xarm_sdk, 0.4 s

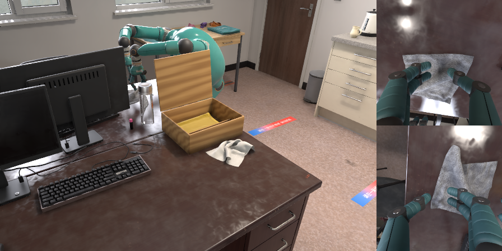R 568 43 101, 0 2 -100, -27 96 2, 32, tips 0 -25 146, 12 24 147, -12 24 147. L 574 215 90, 1 0 -100, 98 20 1, 31, tips 0 25 146, 12 -24 147, -12 -24 147. Base. Camera 1264 1796 810, -48 -71 -51, -83 56 1
right.set_servo_cartesian([568.3, 42.6, 101.2, 178.7, 0.3, -164.2])
right.set_gripper_position(213)
right.move_thumb(0.0, -25.1, 145.7)
right.move_index(11.5, 23.6, 146.6)
right.move_middle(-11.5, 23.6, 146.8)
left.set_servo_cartesian([574.0, 214.7, 90.2, 179.4, 0.2, 101.5])
left.set_gripper_position(210)
left.move_thumb(0.0, 24.7, 145.6)
left.move_index(11.5, -23.6, 146.6)
left.move_middle(-11.5, -23.6, 146.9)
base.move(0.0, 0.0, 0.0)

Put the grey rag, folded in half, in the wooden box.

right.set_servo_cartesian([565.7, 52.9, 79.2, 179.6, 0.4, -128.1])
right.set_gripper_position(214)
right.move_thumb(0.0, -24.3, 145.6)
right.move_index(11.5, 23.7, 146.5)
right.move_middle(-11.5, 23.0, 146.7)
left.set_servo_cartesian([574.0, 209.6, 71.2, 179.4, 0.2, 103.3])
left.set_gripper_position(208)
left.move_thumb(0.0, 24.8, 145.6)
left.move_index(11.5, -22.9, 146.5)
left.move_middle(-11.5, -23.7, 146.9)
